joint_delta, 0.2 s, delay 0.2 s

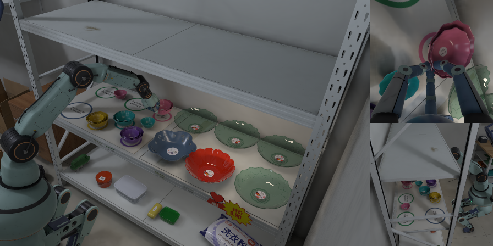R joints 16 35 73 17 32 36, 704 -163 76, 47 -2 -88, 40 -88 24, 2, tips 0 -9 146, 11 7 147, -6 1 145. Torso joints 23. Base. Camera -516 -1087 1070, 70 42 -58, 53 -85 4

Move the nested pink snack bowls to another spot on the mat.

R496539458467537531502t500498500i502501500m498502500 B500500500
